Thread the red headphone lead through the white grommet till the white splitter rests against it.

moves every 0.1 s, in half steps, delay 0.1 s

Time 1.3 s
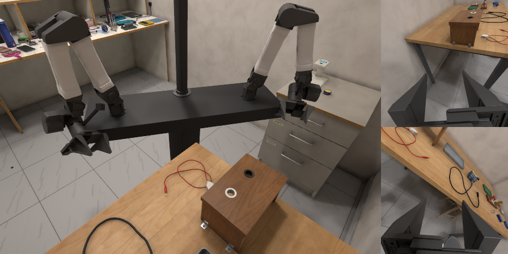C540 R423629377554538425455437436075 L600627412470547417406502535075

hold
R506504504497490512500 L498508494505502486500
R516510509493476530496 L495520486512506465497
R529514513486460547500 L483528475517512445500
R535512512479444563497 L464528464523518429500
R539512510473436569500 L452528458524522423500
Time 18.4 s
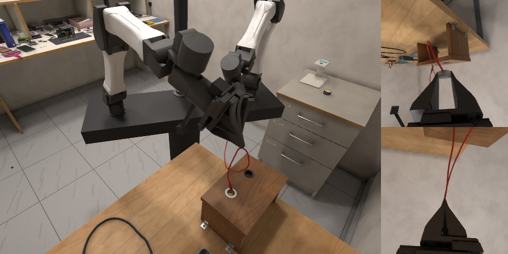C540 R529571332578529444559496581000 L541613381512547412599497512025

R511538485
R515556483496500498500
R513566477496504498500
R509576472498512500500
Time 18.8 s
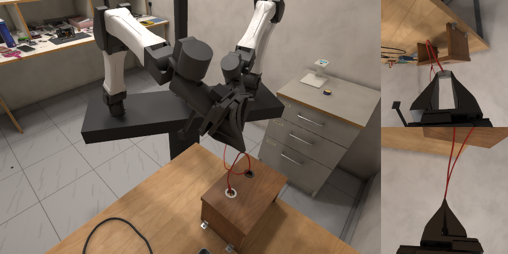C540 R530574331579526444559496581000 L541613381512547412599497512025

R500582466502530500500
R492580460504546500500
R488572465504558498500
R491564474504562496500
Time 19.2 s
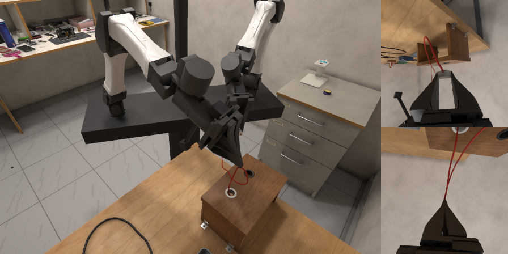C540 R529584328570528435569496573000 L541613381512547412599497512025

R499562488504556496500
R504564498504544498500
R512564507506528502500
R517564515506512504500
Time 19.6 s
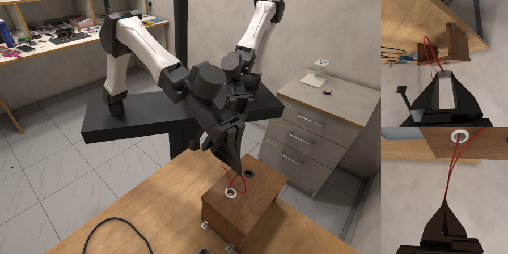C540 R531589328557528423581495558000 L541613381512547412599497512025

R515554513506504506500
hold
hold
R504532502
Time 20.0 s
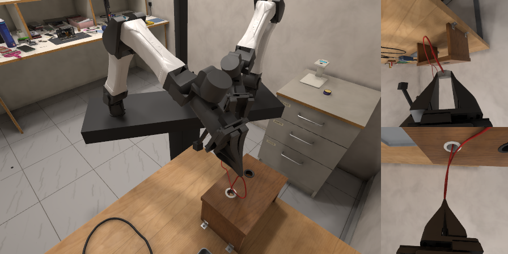C540 R532592330556530423582495557000 L541613381512547412599497512025

hold
hold
hold
hold
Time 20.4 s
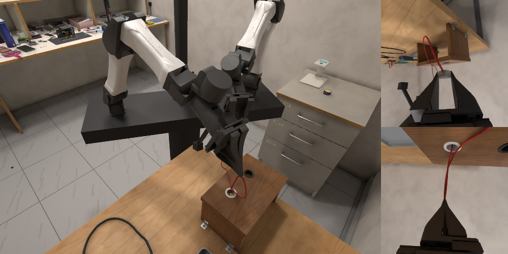C540 R532592330556530423582495557000 L541613381512547412599497512025

hold
R518510491498500496500
R529494485494500490500
R539496480491498488500
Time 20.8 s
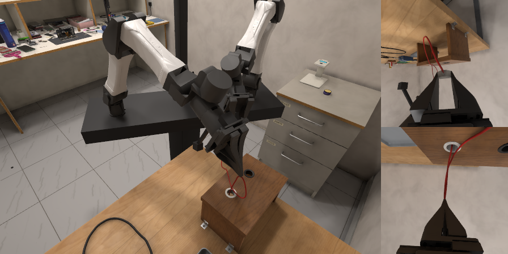C540 R532592330556529423582495558000 L541613381512547412599497512025

R545502478
R547508478491496488500
R547516480
R547526482
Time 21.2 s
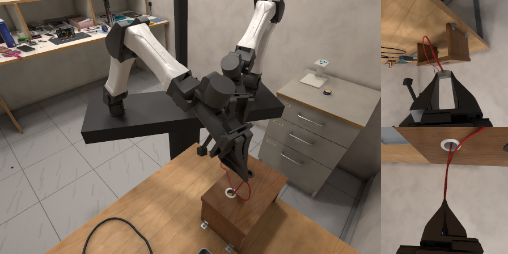C540 R536594327557526422581494558000 L541613381512547412599497512025

R547530484496494492500
R547528484494494492500
R543528486494494490500
R528528497
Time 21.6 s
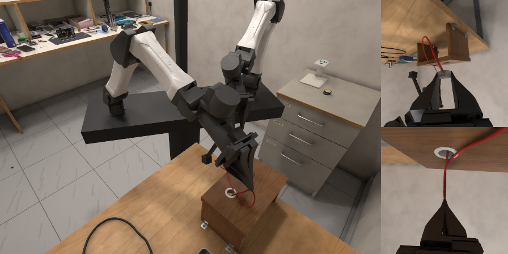C540 R539599325558525422581494558000 L541613381512547412599497512025

R512530509
R499520520
R487518531496496494500
R482516537
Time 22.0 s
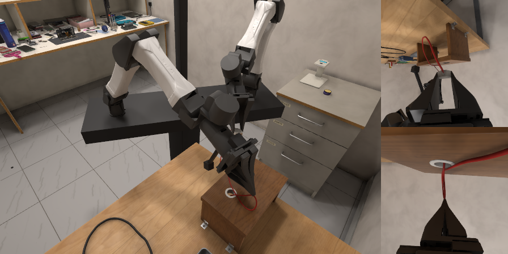C540 R539605325558524422581493559000 L541613381512547412599497512025

R480500537
R482480535494498492500
R481470531494498490500
R485470527494498492500
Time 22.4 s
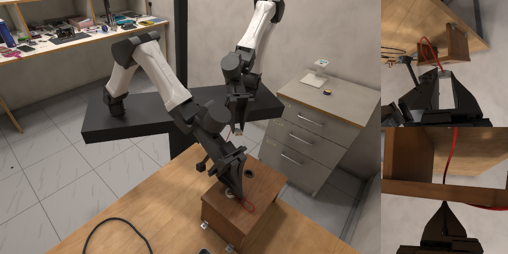C540 R535612330558527423581494559000 L541613381512547412599497512025

R487476525496498494500
R491478518
R497476514
R502470510496498494500
